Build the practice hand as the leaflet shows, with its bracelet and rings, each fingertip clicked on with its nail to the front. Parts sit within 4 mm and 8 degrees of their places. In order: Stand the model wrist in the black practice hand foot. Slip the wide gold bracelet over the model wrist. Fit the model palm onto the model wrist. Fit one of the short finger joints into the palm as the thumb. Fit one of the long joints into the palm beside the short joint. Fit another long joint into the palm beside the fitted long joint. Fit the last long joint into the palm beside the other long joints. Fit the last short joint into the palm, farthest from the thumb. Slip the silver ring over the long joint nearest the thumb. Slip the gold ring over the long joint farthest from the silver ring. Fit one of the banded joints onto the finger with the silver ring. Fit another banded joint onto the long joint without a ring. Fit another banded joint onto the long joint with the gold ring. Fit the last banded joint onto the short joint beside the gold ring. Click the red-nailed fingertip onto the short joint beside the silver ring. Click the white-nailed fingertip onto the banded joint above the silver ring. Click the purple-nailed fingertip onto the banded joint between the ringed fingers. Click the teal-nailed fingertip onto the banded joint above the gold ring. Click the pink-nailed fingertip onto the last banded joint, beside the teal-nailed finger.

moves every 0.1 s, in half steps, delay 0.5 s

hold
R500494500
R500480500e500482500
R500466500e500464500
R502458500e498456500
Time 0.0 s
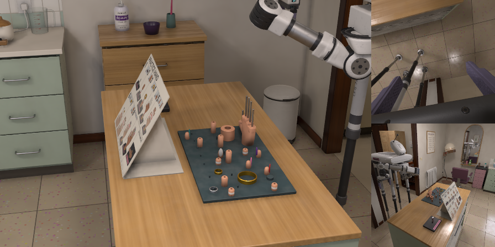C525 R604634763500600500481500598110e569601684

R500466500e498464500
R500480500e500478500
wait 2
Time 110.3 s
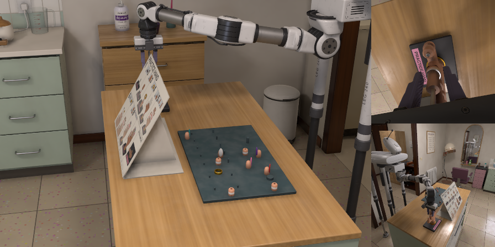C525 R463669736500600500598500517035e538616685

R523444466500494500500e515466464
R543468443500488500500e524474416
R562490417500482500500e537480381
R574504404500480500500e549484369
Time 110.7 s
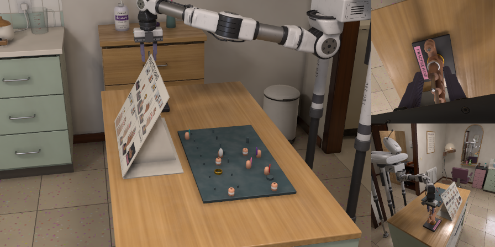C525 R463656736500600500598500517035e539609688

R576518394500480498500e561492369
R574524390500482498500e567498379
R572526388500482498500e572502388
R570526387500480498500e578504398
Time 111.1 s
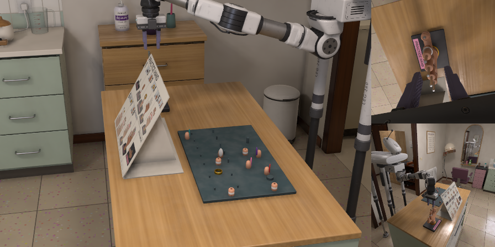C525 R468646730499600500598501521039e542604680

R566528387500478498500e582508406
R562528385500480498500e586508416
R558530383500480498500e588510424
R556536383500480498500e587514432
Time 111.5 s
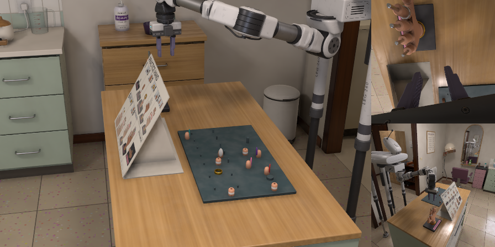C525 R483649709499600500594501534039e553602654

R552542385500480500500e587520438
R548546385500480500500e583526446
R544548385500480498500e577526456
R540550385500482498500e573526464
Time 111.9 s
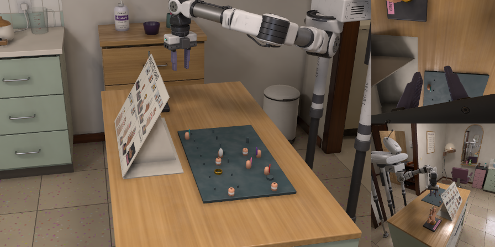C525 R496654685499600500588501547039e570603634

R538550385500482500500e569524469
R536550383500480500500e565528473
R533548381500480500500e554528479
R529550381500482500500e548530483
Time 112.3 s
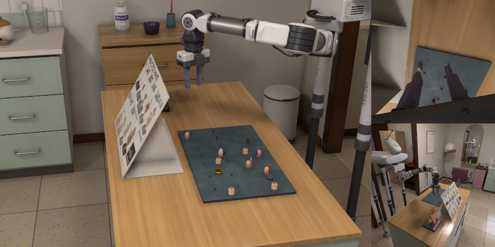C525 R508662661499600500580501560039e588607621

R527548381498482500500e540528487
R525548378498482500500e530526491
R521548378500482500500e522530492
R519548380500482500500e512532494
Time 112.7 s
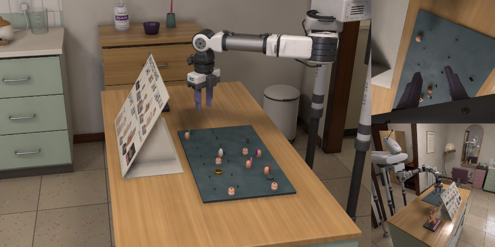C525 R516673637500600500571500570039e603612614

R514548394498484500500e502532496
R510544414498486500500e494530498
R503536448e494522500
R501526476498496502500e500512500
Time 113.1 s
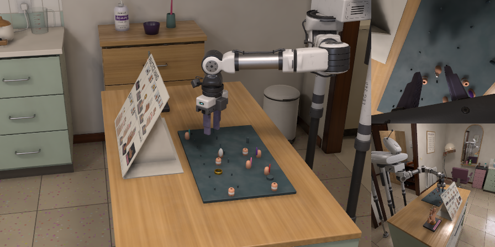C525 R522683612500600500561500579039e611619611

R500516494
R500506498
R500502500500500500500
hold
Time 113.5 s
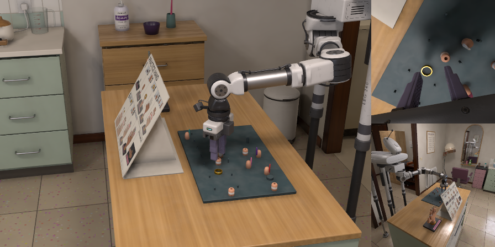C525 R525693590500600500552499585039e612625610

hold
hold
R498512500
R498524500
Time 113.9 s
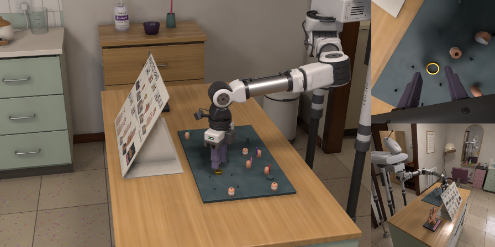C525 R525697587500600500550500586039e612627610

R500532500
R500528500500500500461
R500518500
R500508500
hold
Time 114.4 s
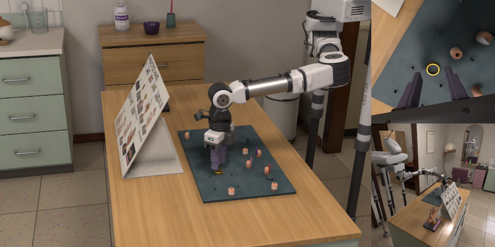C525 R525698587500600500550500586039e612628610

hold
hold
hold
R500488500
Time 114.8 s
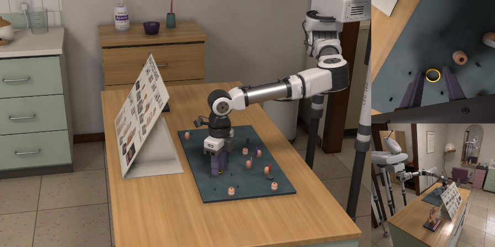C525 R525703587500600500550500586027e612631610

R500476504
R498460520500502500500e504474500
R495450544500506500500e504466500
R490444574500512500500e506460502
R488446596502516498500
R484444608500518498500
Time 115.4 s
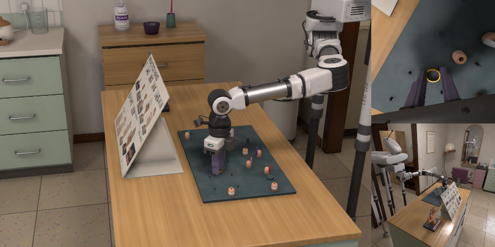C525 R525702587500600500550500586024e612631610

R480444614500520500500e486468506
R478444616502520500500e474462509
R476444616502520500500
R472444615502518500500
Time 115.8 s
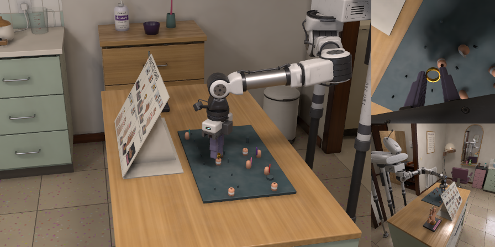C525 R523690601500600500557500582024e613623610

R468444613500518500500e448470519
R464444611500520498500e439464525
R462444611500520500500e433468529
R460444609502520500500e431472533
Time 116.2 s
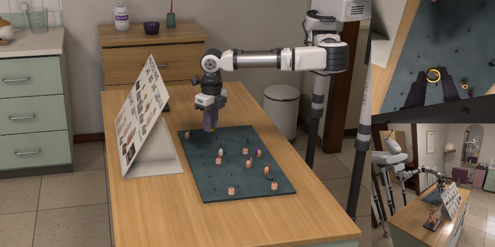C525 R519680621500600500566500575024e610617611

R458444607502520500500e429472539
R452444605500520500500e423474546
R450444607500520500500e419476554
R446446607500520500500e419476562
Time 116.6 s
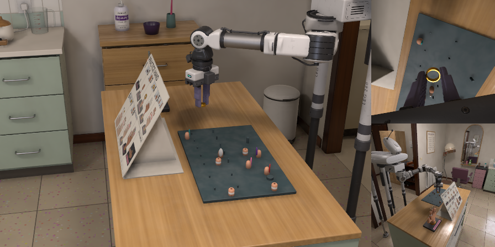C525 R512668645500600499576500565024e600611615

R444448603500520500500e421478568
R440450603500520500500e420480576
R438452601500518502500e422484582
R436464601500520502500e426490588
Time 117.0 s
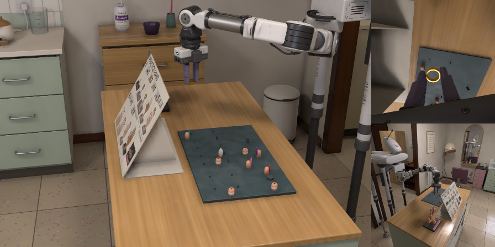C525 R503656667500600500585500553024e584605623

R434480599500520502500e428500592
R428500598500520500500e430510601
R424516596500520500500e434520607
R428524586500518502500e444524603
